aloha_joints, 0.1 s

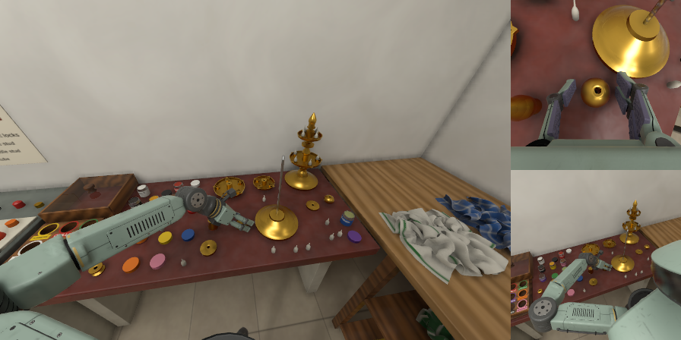R joints -62 98 98 122 68 44 19, 656 -138 25, 9 -62 -78, -94 -31 14, 67. Torso joints 601. Base. Camera 238 -32 567, 76 -29 -58, -36 -93 0
[-1.085, 1.707, 1.709, 2.134, 1.179, 0.776, 0.340, 0.56, 0.601, 0.000, 0.000, 0.000]

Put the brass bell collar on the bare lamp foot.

[-1.085, 1.708, 1.709, 2.134, 1.179, 0.776, 0.339, 0.36, 0.601, 0.000, 0.000, 0.000]
